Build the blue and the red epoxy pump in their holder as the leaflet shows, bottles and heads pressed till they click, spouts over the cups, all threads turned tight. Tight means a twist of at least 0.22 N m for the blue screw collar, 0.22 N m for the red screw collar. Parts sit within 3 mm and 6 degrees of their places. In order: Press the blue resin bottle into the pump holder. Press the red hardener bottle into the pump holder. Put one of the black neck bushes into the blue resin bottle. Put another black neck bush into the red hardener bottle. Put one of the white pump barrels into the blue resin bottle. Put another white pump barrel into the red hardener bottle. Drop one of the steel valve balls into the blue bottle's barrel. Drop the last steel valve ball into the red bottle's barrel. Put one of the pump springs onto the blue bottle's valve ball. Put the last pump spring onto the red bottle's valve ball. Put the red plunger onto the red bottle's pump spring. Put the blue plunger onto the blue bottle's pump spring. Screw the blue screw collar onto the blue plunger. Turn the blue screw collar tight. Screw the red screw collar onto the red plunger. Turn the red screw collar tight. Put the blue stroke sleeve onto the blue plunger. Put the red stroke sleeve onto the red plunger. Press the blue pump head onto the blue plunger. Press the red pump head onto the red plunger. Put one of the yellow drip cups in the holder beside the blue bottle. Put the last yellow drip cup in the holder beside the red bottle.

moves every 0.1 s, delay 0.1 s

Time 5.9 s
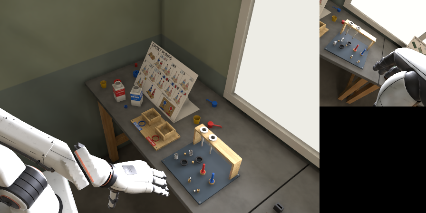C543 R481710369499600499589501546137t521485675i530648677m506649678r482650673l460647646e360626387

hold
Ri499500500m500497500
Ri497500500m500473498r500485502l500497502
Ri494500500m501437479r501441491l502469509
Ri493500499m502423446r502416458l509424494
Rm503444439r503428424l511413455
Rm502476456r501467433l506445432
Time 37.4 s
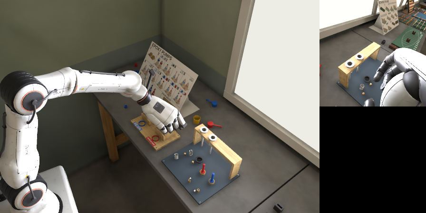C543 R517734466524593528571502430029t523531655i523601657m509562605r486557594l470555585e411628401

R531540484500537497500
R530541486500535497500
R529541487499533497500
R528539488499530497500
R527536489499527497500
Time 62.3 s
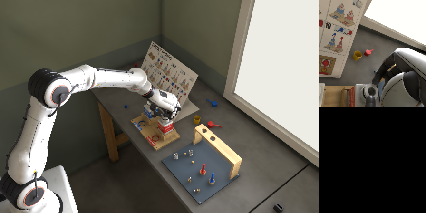C543 R508748495500600500600500509016t524539655i525591657m509563593r486560583l470558575e418636415

hold
Rr499500500
Rt500503499i500497498
Rt500501500i500499500r500500501
Rt500499500i500501500r501500500
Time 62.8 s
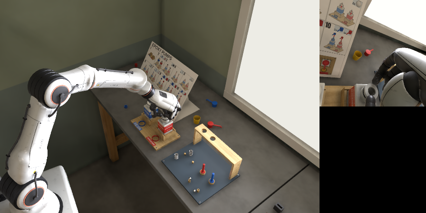C543 R508748495500600500600500509016t524539655i525591657m509563593r485560583l470558575e418636415

Rt500498500
Rt500497500i500503500r500500499
Rt499495500i499506500m500499503r500499502l500499502
Ri499507499m500499507r499499503l501497504
Rm500500509l501498504
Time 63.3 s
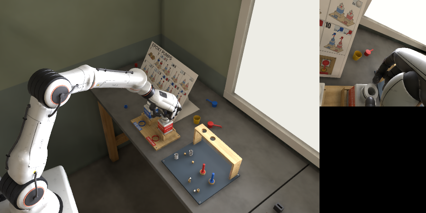C543 R508748495500600500600500509023t523535655i524597657m509562596r486559585l470557577e418636415

Rm500500508r500499503l501498504
Rm500500505r500500503
R500496498m500500503r500500503l500500503
R502484494500499500500r500500503l500500503
R507472487500496500500r500500503
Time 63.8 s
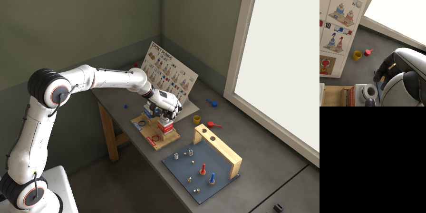C543 R508746494500600500600500510026t523534655i524599656m509562605r486558590l470555582e418635414

R517476470500488500500r500500503l500500502
R525491455500482500500r500499502
R526503452501482499500r500499502
R523509458501484499500
R519511464501487499500
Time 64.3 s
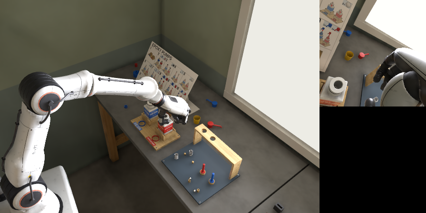C543 R518742476501600500594499535026t523534655i524599656m509562605r486557593l469555584e418630402

R517511469501489500500
R513509474500491500500
R511509477500492499500
R510508479500492499500
R510508479500493500500
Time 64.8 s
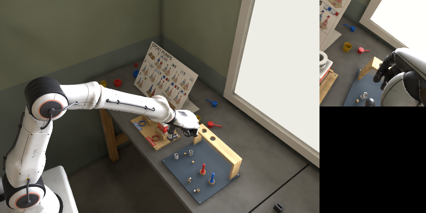C543 R527748461501600500584499554026t523534655i524599656m509562605r486557594l469555584e423631396

R509507480501493500500
R508507479501493499500
R509508477500492499500
R510510476500491500500
R511511473501490500500
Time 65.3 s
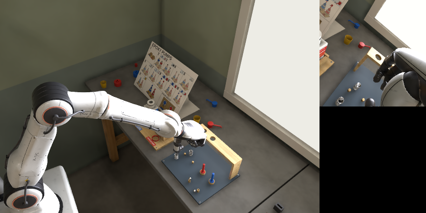C543 R532753449501600500576499565026t523534655i524599656m509562605r486557594l469555584e429633392

R511512468501489499500
R511514461501486499500
R510516455500484500500
R507520448500483500500
R504522443501482499500
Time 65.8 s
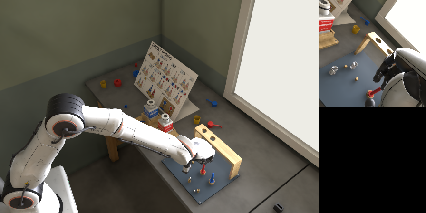C543 R538762427502600502555498583026t523534655i524599656m509562605r486557594l469555584e439638383

R502522450501484500500
R501520464500488500500
R500514480499493501500
hold
hold
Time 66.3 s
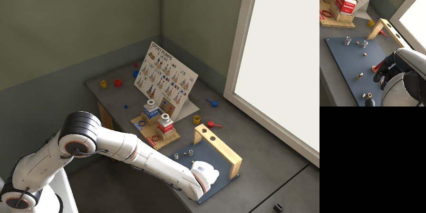C543 R539770411501600503538496592026t523534655i524599656m509562605r486557594l469555584e448644376

R498499501
hold
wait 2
R499500500
hold
hold
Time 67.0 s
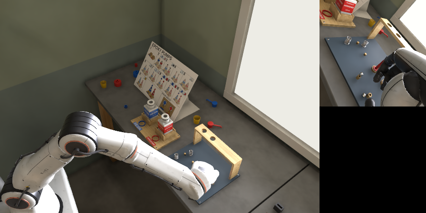C543 R538770411501600503539497592026t523534655i524599656m509562605r486557594l469555584e448644376

hold
R499512501t501506500i500496500
R499525501t502511500i501490500
R499528500t501502500i500499500
R500519500t500502499i500498499m500500498r500500498l501501499
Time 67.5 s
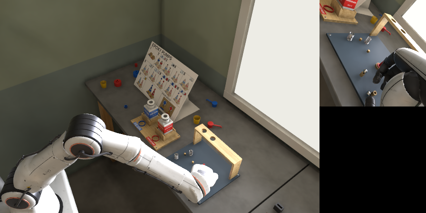C543 R538779411501600503538497592015t525541655i525593656m509562605r486557594l469555584e452648376

R499509500t500499500i500497500m500500501r499500500l501500500
Rt500502500i500495500m500500501r500500501
R499499499500500499500t500503501i500496501r500500501
Rt500504500i500496500
hold
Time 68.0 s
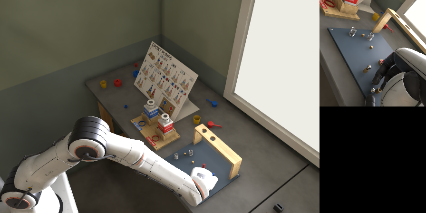C543 R538781411501600503538497592012t524543655i525590657m509562605r486557594l470555584e453649376

Rt500503500i501495500
Rt500502500i501495500
Rt500503500i501495500
Rt500503500i500495500
Rt500504500i500495500
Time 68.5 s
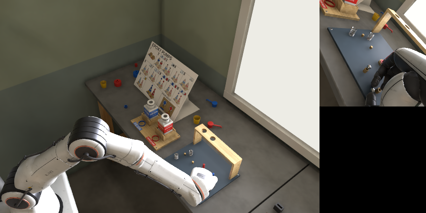C543 R538782411501600503538497592005t524547655i526583657m509562605r486557594l470555584e453649376

Ri500495500
Rt500504500i501495500
Rt500504500i501495500
Rt500499500i500499500
Rt500502498i500498498m500500499r500500499l500500499
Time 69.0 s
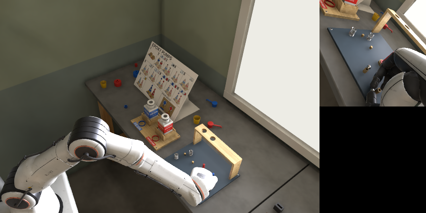C543 R538781411501600503538497592000t524550655i526579657m509562605r486557594l470555584e453649376

Rt501505497i501495497m500500496r500500496l500501497
Rt501508496i501493496m500499495l501501496
Rm500500495r500500496l501501496
Rt501508497i501493497m500500495r500500496l501501496
Rm500500496r500500496
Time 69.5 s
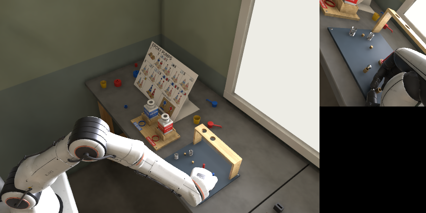C543 R538782411501600503538497592000t524551654i526577656m509561600r486557589l470556580e453649376

Rm500500496r500501496l500501497
R499499500m500500496r500501496l500501497
R499497500
R499483502m500500496r499501496l500501497
R498469506500501500500
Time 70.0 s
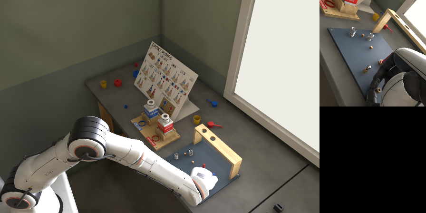C543 R538779411502600503538497592000t524552654i526577656m509562593r486558583l470558575e451648376

R496461523500504500500t501508497i501492496m500501497r499501497l500501497
R494461542500507500500
R493466554500509500500m500502498r500502499
R493469558500509500500
R492472559500509500500
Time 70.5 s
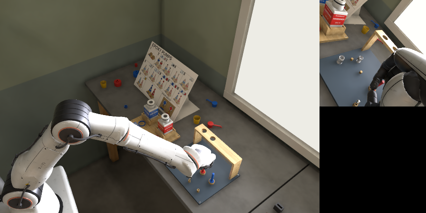C543 R536760434502600502550497586000t524552654i526577656m509564589r486560580l469559572e439638385

R491474559500510500500r500502499
R488476558501510500500
R486477556501510499500
R484480551501509499500
R483483545501508499500
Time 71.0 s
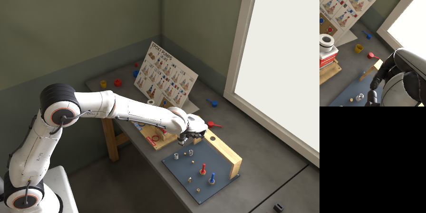C543 R531749462502600502564497577000t524552654i526577656m509564589r486561579l469559572e431635394

R482486541501508499500
R482487537500507500500
R481488534500507500500
R480489531501507500500
R477490531501506500500
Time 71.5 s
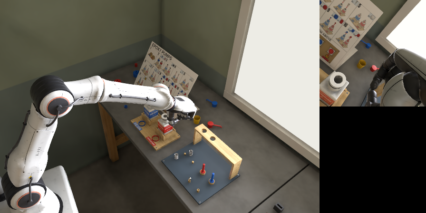C543 R521742485503600502575497566000t524552654i526577656m509564589r486561579l469559572e423633403

R476491530500506500500
R473492531500507500500
R470492533500508500500
R466492537500509500500
R461495541500509500500
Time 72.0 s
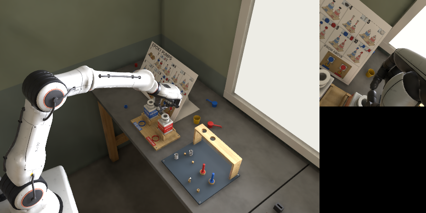C543 R506737504503600501584497555000t524552654i526577656m509564589r486561579l469559572e416632409

R459503543500509500500
R461512541500509499500
R473522527500507500500
R488526511
R497518501
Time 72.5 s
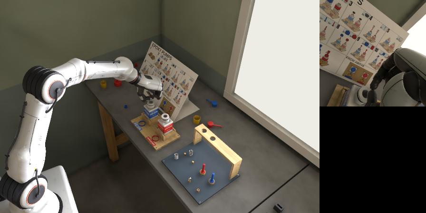C543 R490746521504600500590497543000t524552654i526577656m509564589r486561579l469559572e413637421

R499505499501500500500
hold
R500499498
Rt501506498i501494497
Rt500502499i500498499
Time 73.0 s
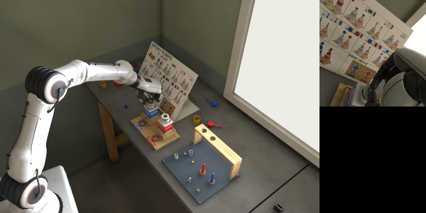C543 R490747521504600501590496543000t524552654i526577656m509564589r486561579l469559572e413638422

Rt500499500i500501500
Rt500499500
Rt500498500i500502500
Rt500496500i499506500m500499502r500499502l500499502
Rt500494500i499509500m500500503
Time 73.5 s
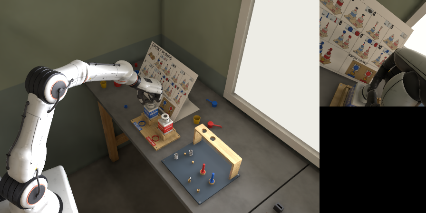C543 R490747521504600501590496543001t524549655i526580657m509564589r486561580l469559572e413638422

Rt500496500m500497511r500497508l500499506
Rm500497511r500498505l502496506
Rm500499510r500498509l501498508
R500496498m500500503r500499507
R504485493500499500500m500501503r500499506l500501504
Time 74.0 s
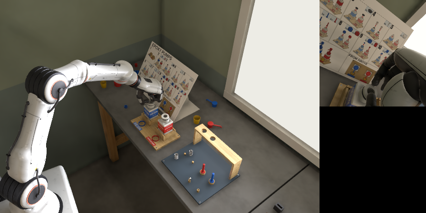C543 R490747521504600501590496543008t524545655i525587657m509561602r486558590l469556582e413638421

R511473486500497500500m499501503l501500503
R522470472500493500500
R532475461500490500500r500500501
R535482457501490501500m500500501
R532489458501490501500
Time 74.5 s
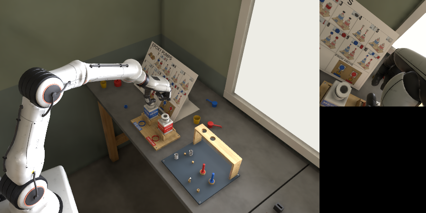C543 R502735506503600502584496554008t524545655i525588657m508562605r486557594l470555585e415632409

R527496460500491500500
R523501461500492500500
R519504463500492500500
R516506465500493500500
R514508467500493500500
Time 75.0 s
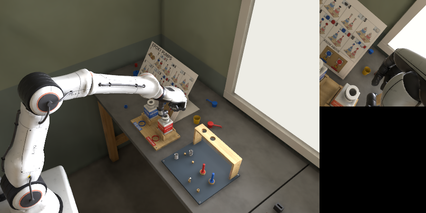C543 R514736486503600502574497567008t524545655i525588657m509561605r486557594l470555585e418630400

R513509468500493500500
R513511467500494500500
R512512466500494500500
R512513464500493500500
R512515463500492500500
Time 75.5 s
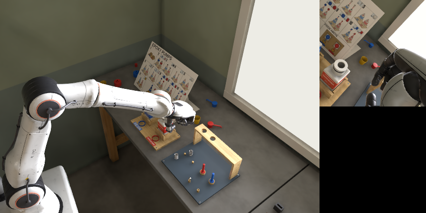C543 R521743468503600502565496576008t524545655i525588657m509561605r486557594l470555585e422630395

R514519459500491500500
R514522455500491500500
R515524451500491500500
R516525447499490500500
R517528446499489500500
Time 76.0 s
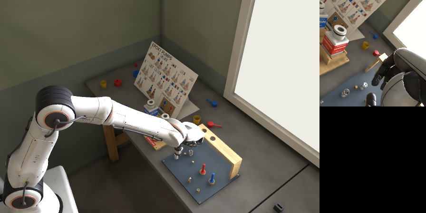C543 R529755443502600503551497586008t524545655i525588657m509561605r486557594l470555585e433634388

R515528449500489500500
R511525459500492500500
R508519470499495500500
R504510485499497500500
hold
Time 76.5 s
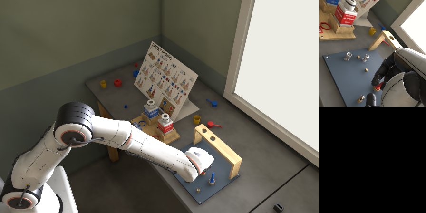C543 R535766424502600503538496592008t524545655i525588657m509561605r486557594l470555585e443641382

R499500500
R499499500
R499501500
R499512501
R498524501
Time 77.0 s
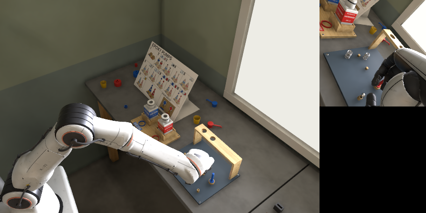C543 R535769424502600503538497592008t524545655i525588657m509561605r486557594l470555585e445642382

R498526500
R498519499499501500500
R499509499
R499502500
hold
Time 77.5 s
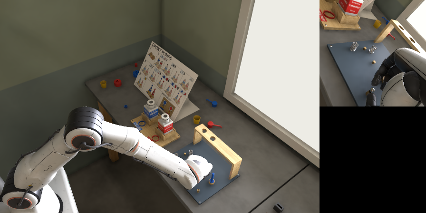C543 R535778424501600502539498592008t524545655i525588657m509561605r486557594l470555585e449646382

hold
Rt500505500i500495500
hold
Ri500495500
Rt500503500i500495500
Ri501495500
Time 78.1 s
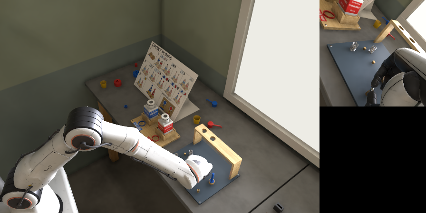C543 R535778424501600502539498592001t524550655i525583657m509561605r486557594l470555585e449646382

Rt500503500i501494500
Rt500503500i501494499
Rt500501499i500498498
Rt501504498i501496497m500500497r500500497l500500498
Rt501507496i501493496m500499495r500500496l501500496
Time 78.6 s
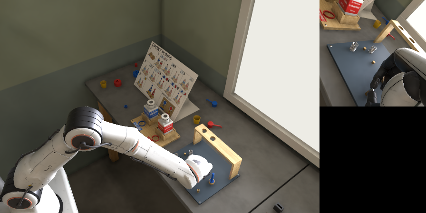C543 R535778424501600502539498592000t524552655i526578656m509561605r486557593l470556584e449646382

Ri501494497r500500496
Rm500500495r500500496l501501496
Rt501507497i501494497m500500495r499500496l501501496
Rt501508497i501493497r499500496
Rm500500496r500501496l500501497
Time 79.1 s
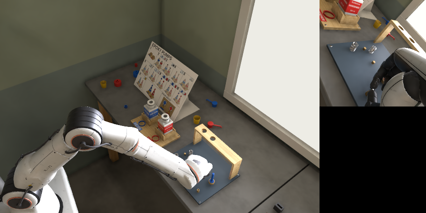C543 R535778424501600502539498592000t524552654i526578656m509561597r486557587l470557578e449646382

R498491502m500500496r500501496l500501497
R497477505501499500500
R493465516m500501496r499501497l500501497
R487462531500498500500
R482465544499497500500
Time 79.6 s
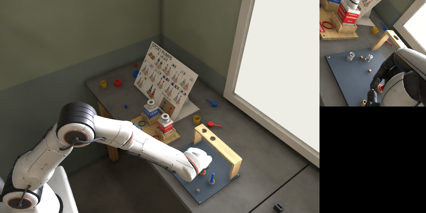C543 R532765432502600503537497593000t524553655i526578657m509562591r486558582l469558574e442640384

R480469550500497500500m500502498r500502498l500501498
R479472551501497500500
R478474552501497500500
R479476552500497501500r500502499
R479477552501496501500
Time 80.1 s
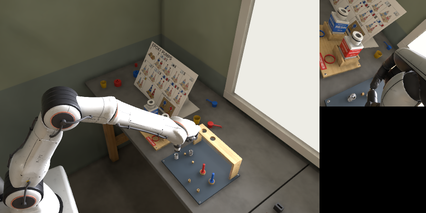C543 R521750460501600502532498595000t524553655i526578657m509564589r486560580l469559572e432634393

R479478553501496500500
R478479553501497500500
R479483552501497500500
R480491550502497500500
R484504539502498500500
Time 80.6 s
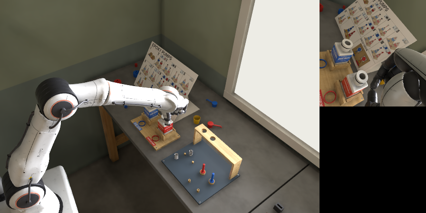C543 R510741489501600502526498596000t524553655i526578657m509564589r486561579l469559572e428635403

R490517522
R496518508
R499510500
R500501498
hold
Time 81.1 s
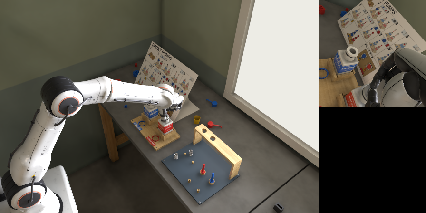C543 R508748496501600503526497597000t524553655i526578657m509564589r486561579l469559572e429637406

hold
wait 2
R500499498
hold
R500499498
hold
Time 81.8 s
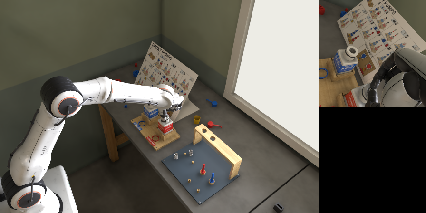C543 R508748495501600503526496597000t524553655i526578657m509564589r486561579l469559572e429637406

hold
Rt501506497i501495498
Rt500502499i500498499
Rt500499500i500501500
Rt500498500
Rt500498500i500502500
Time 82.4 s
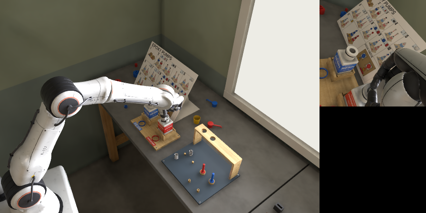C543 R508748495501600503526496597000t524552655i526578657m509564589r486561579l469559572e429637406

Rt500495500i499506500m500500503r500499502l500499502
Rt500490500i498511500m500498509r500495505l501497507
Ri498511500m500497511r500497508l501498505
Rm500498511r500499505l501497505
Rm500500507r500500503l501499506
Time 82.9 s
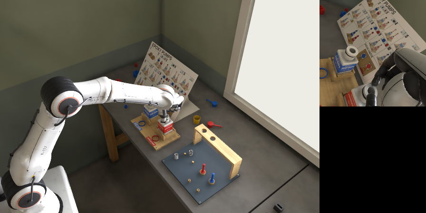C543 R508748495501600503526496597012t524542655i525590657m509561599r486557586l469557577e429637406

Rm500500503r500500503
Rm500501503l500501504
R500497498r500500503l500500503
R501486495r500500503
R503476489r500500503
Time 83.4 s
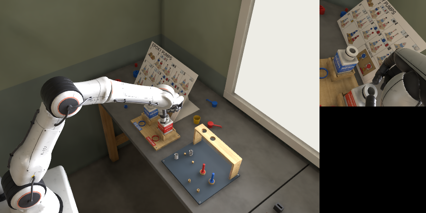C543 R508747495501600503526497597015t524541655i524592657m509562605r486557590l469556584e429636405

R509478472500502499500r500500503
R515488456500504500500
R517500448500505501500
R518511448500505500500
R517523451500505500500
